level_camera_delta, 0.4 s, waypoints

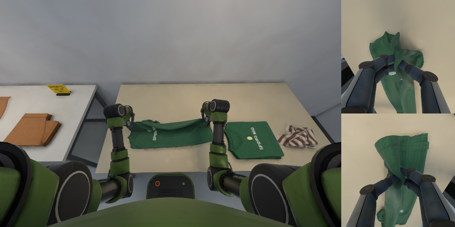R 233 727 417, 0 100 -6, 27 -5 -96, 0, tips 0 -5 141, 12 7 144, -12 7 144. L -265 725 385, 0 100 -6, 21 6 98, 0, tips 0 7 141, 12 -9 144, -12 -8 144. Base. Head 0 57. Camera 1671, 0 84 54, 100 0 0

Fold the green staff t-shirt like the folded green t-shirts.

R500449446495496500500t500520488i500483491m500482491 L499450446495504500500t500480489i500517492m500517492 E499500
